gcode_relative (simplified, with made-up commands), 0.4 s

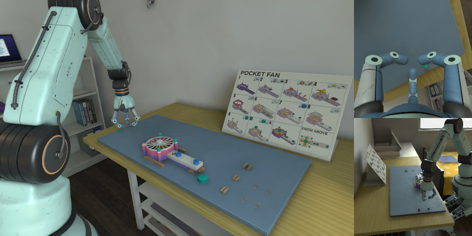R 392 299 59, 0 -1 -100, -38 93 0, 24, tips 0 -20 132, 18 10 132, -17 10 132. Base. Camera -111 -498 441, 67 64 -37, 67 -74 -6

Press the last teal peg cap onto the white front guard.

G91 G1 X-3.4 Y52.2 Z-13.2 A0.1 B-0.4 C1.2 S24.2
